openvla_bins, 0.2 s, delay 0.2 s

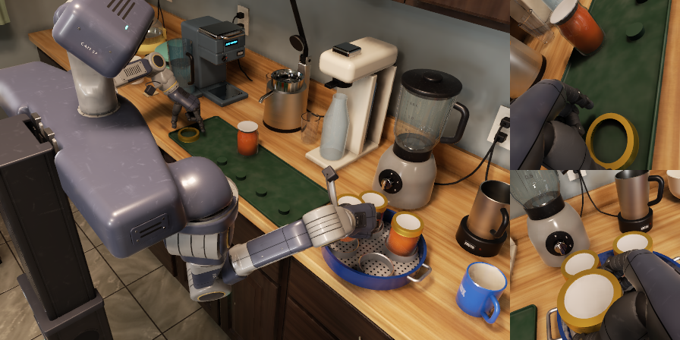R 224 100 1067, -10 6 99, 99 -4 10, 64, tips 14 7 125, 21 84 125, 4 87 125, -13 85 122, -27 83 109. L -228 -148 1529, -3 80 59, -98 -13 14, 60, tips 15 5 125, 15 -98 126, 6 -43 74, -10 -40 66, -21 -39 60. Base. Camera 841, 2 -80 -60

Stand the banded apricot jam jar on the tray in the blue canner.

128 128 128 128 128 128 128 128 130 127 128 127 127 128 128 128 128 128 128 128 128 128 128 128 128 128 128 128 161 128 128 128 128 128 128 128 128 128 128 128 128 128 128 128 128 128 128
